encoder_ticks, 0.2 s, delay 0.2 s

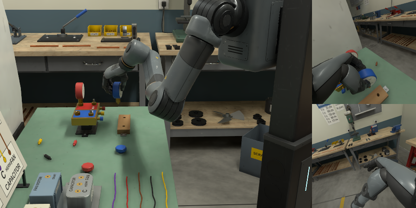R joints -64 31 44 144 -120 39 -111, 337 -378 287, 62 45 -64, 49 -86 -12, 96, tips 17 -13 122, 29 106 123, 6 107 125, -18 107 121. L joints 6 28 -25 113 -2 -75 81, 575 216 159, 22 -28 -93, -78 -63 0, 21, tips 16 -26 123, 25 -64 125, 6 -63 124, -14 -63 121. Torso joints 780. Base. Camera -709 1114 671, 71 -61 -35, -65 -76 0
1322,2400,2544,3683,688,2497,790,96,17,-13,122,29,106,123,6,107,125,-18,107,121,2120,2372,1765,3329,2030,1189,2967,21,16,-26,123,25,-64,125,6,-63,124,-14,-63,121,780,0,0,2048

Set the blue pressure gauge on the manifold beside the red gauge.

1321,2400,2544,3683,688,2496,789,96,17,-13,122,29,106,124,6,107,125,-18,107,121,2103,2433,1888,3325,2121,1198,2922,6,24,-76,95,22,-33,110,6,-47,117,-13,-54,118,780,0,0,2048
